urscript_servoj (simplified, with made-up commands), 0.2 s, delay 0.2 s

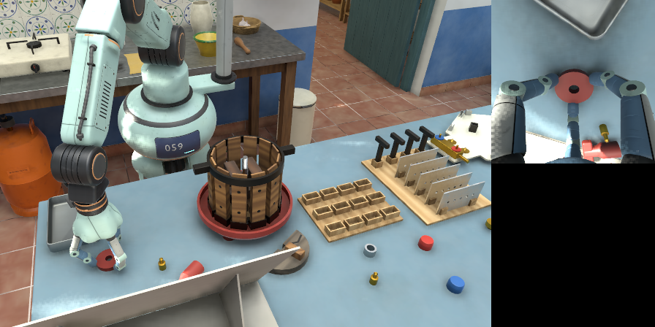R joints 26 44 87 5 42 -120, 492 -254 14, 1 0 -100, 0 100 0, 48, tips 0 -31 146, 29 16 146, -28 16 146. Torso joints 280. Base. Camera 1129 -180 687, -75 29 -59, 36 93 1
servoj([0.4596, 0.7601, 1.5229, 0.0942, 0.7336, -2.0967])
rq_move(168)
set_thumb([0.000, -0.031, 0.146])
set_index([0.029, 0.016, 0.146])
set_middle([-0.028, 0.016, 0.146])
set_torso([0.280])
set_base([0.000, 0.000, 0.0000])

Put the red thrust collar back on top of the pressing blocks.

servoj([0.4608, 0.7391, 1.5266, 0.0927, 0.7506, -2.1046])
rq_move(195)
set_thumb([0.000, -0.013, 0.139])
set_index([0.005, 0.002, 0.134])
set_middle([-0.004, 0.002, 0.135])
